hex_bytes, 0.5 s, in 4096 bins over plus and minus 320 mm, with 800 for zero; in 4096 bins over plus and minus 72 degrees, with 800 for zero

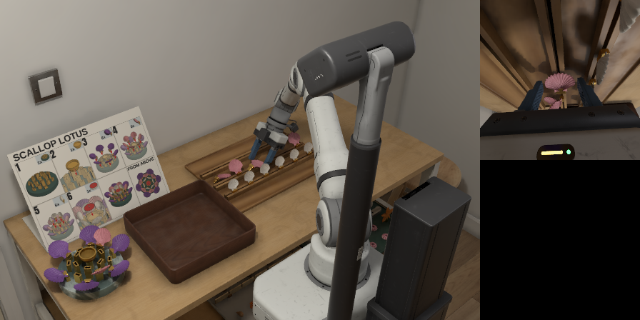R 62 1164 1592, -41 86 -31, 62 1 -79, 59. Base. Camera 1205, 0 59 81, 100 0 0

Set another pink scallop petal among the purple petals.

80380281B8008008009FE800800800
